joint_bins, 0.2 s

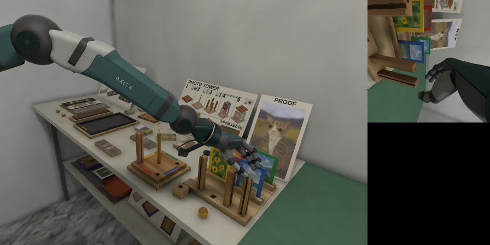R joints 99 63 62 -6 -61, -92 -806 177, -61 -47 -64, 58 -81 4, 39, tips 15 20 124, 21 74 125, 4 74 126. Torso joints 745. Base. Camera -554 -473 535, 88 -26 -39, -26 -96 5

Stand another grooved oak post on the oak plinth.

128 133 125 127 128 104 128 128 128 128 128 128 128 128 128 128 128 128 128
